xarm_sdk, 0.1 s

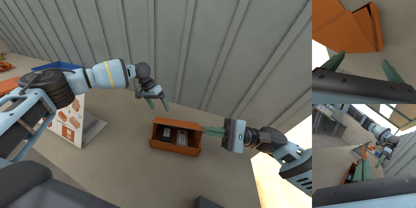R 475 -86 210, -11 99 3, 67 5 74, 2. L 598 122 162, -6 -46 -89, 39 81 -44, 103. Base. Camera 198 24 534, 73 22 -64, 28 -96 0
right.set_servo_cartesian([475.3, -85.5, 209.7, 87.9, -42.1, -172.5])
right.set_gripper_position(14)
left.set_servo_cartesian([598.1, 122.5, 162.4, -153.4, 7.2, 158.1])
left.set_gripper_position(795)
base.move(0.0, 0.0, 0.0)

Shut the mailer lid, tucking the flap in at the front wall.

right.set_servo_cartesian([475.6, -85.9, 208.9, 88.3, -42.2, -172.8])
right.set_gripper_position(3)
left.set_servo_cartesian([617.7, 69.8, 135.2, -150.9, 4.1, 156.8])
left.set_gripper_position(818)
base.move(0.1, 0.2, 0.0)
